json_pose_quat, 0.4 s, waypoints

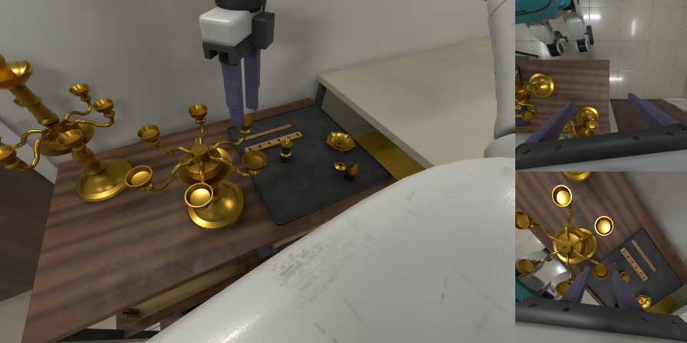R 435 -199 236, 0 1 -100, 56 -83 0, 53. L 450 260 323, 0 0 -100, 0 100 0, 128. Base. Head -32 52. Camera 134 -40 476, 53 -33 -78, -53 -85 0
{"right": {"position": [0.435, -0.199, 0.236], "rotation": [0.003, -0.957, -0.292, -0.002], "gripper": 0.053}, "left": {"position": [0.450, 0.260, 0.323], "rotation": [0.000, 0.001, -1.000, 0.000], "gripper": 0.128}, "base": [0.000, 0.000, 0.000], "head": [-0.558, 0.901]}

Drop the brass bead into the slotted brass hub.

{"right": {"position": [0.426, -0.225, 0.263], "rotation": [0.003, -0.967, -0.256, -0.002]}, "left": {"position": [0.450, 0.260, 0.324]}, "head": [-0.557, 0.900]}
